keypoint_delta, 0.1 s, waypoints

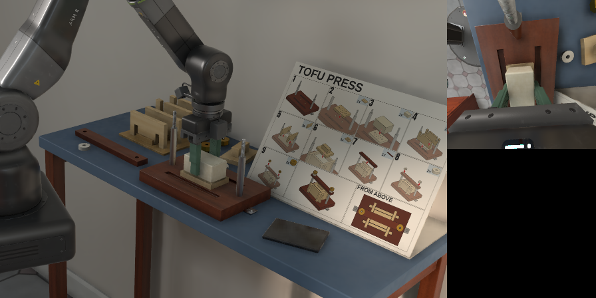R 3 641 1422, 0 100 0, 68 0 74, 47. Camera 698, 3 39 92, 100 -7 0

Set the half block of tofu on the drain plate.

R500500499487499487513499515
